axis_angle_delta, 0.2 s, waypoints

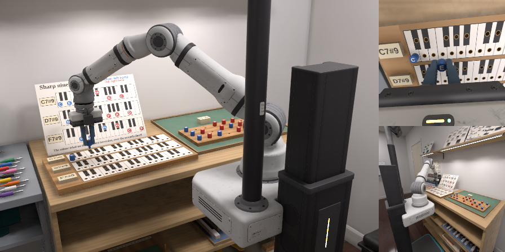R 563 421 84, -1 -1 -100, 3 -100 1, 17. Base. Camera -757 701 586, 83 -45 -33, -48 -88 -2

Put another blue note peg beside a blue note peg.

position: 0.0 2.0 -1.7; rotation: 0.96 -0.27 0.06 0.3; gripper: 0.0
base: 0.0 0.0 0.0
